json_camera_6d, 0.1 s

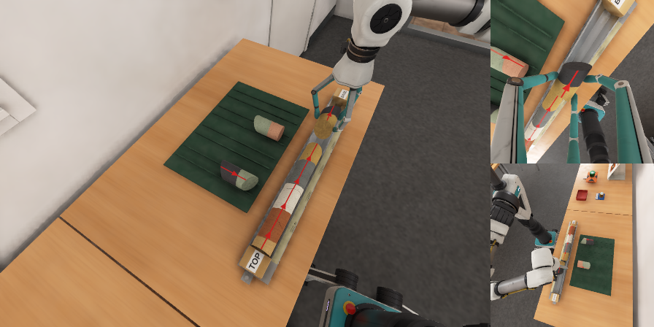R 249 -126 644, 3 51 86, 88 40 -27, 53, tips 0 -39 201, 23 19 200, -23 19 200. Base. Camera 584, -1 -51 -86
{"arm": {"position": [0.249, -0.126, 0.644], "rotation": [0.480, -0.761, 0.437, 0.877, 0.399, -0.269], "gripper": 0.053, "thumb": [0.000, -0.039, 0.201], "index": [0.023, 0.019, 0.200], "middle": [-0.023, 0.019, 0.200]}, "base": [0.000, 0.000, 0.000]}

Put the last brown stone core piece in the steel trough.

{"arm": {"position": [0.253, -0.121, 0.643], "rotation": [0.512, -0.744, 0.428, 0.858, 0.427, -0.285], "gripper": 0.037, "thumb": [0.000, -0.014, 0.196], "index": [0.026, 0.005, 0.199], "middle": [-0.026, 0.005, 0.199]}, "base": [0.000, 0.000, 0.000]}
